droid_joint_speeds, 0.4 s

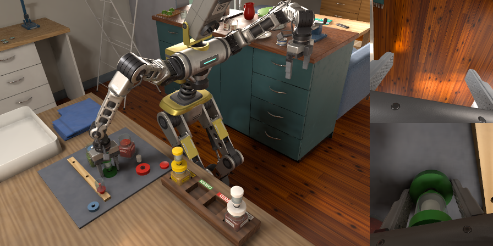R joints 138 45 109 107 58 34 -123, 99 -589 24, 0 0 -100, -8 -100 0, 59. L joints 129 26 -109 77 -57 98 -133, 475 141 332, 0 0 -100, 0 100 0, 110. Torso joints 330. Base. Camera 1089 -933 894, -66 51 -56, 65 76 -8

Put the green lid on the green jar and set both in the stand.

[0.09, -0.25, -0.22, 0.09, -0.11, 0.22, 0.01, 0.55, 0.00, 0.01, 0.00, 0.00, 0.00, 0.00, 0.00, 0.00, 0.000, 0.000, 0.000, 0.000]
